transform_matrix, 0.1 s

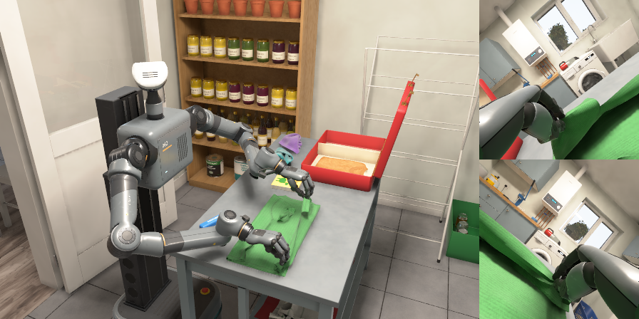R 636 -166 841, 58 -2 -81, 81 -1 58, 0, tips 16 46 120, 24 57 124, 6 57 124, -13 53 121. L 614 162 896, 44 -2 -90, -90 1 -44, 0, tips 17 -43 121, 24 -56 125, 6 -55 124, -13 -50 121. Base. Camera 972 -1215 1748, -38 81 -44, 91 42 -2
right matrix: 0.020 0.814 0.580 0.636 1.000 -0.008 -0.024 -0.166 -0.015 0.580 -0.814 0.841; gripper: 0.000; thumb: 0.016 0.046 0.120; index: 0.024 0.057 0.124; middle: 0.006 0.057 0.124; ring: -0.013 0.053 0.121
left matrix: -0.019 -0.899 0.437 0.614 -1.000 0.014 -0.015 0.162 0.008 -0.437 -0.900 0.896; gripper: 0.000; thumb: 0.017 -0.043 0.121; index: 0.024 -0.056 0.125; middle: 0.006 -0.055 0.124; ring: -0.013 -0.050 0.121
base: 0.000 0.000 0.000

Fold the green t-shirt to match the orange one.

right matrix: 0.021 0.772 0.635 0.631 1.000 -0.007 -0.024 -0.166 -0.014 0.635 -0.772 0.841; thumb: 0.021 0.066 0.110; index: 0.023 0.041 0.117; middle: 0.006 0.051 0.121
left matrix: -0.019 -0.870 0.492 0.600 -1.000 0.014 -0.014 0.162 0.006 -0.492 -0.871 0.888; thumb: 0.021 -0.066 0.110; index: 0.023 -0.038 0.117; middle: 0.006 -0.047 0.120
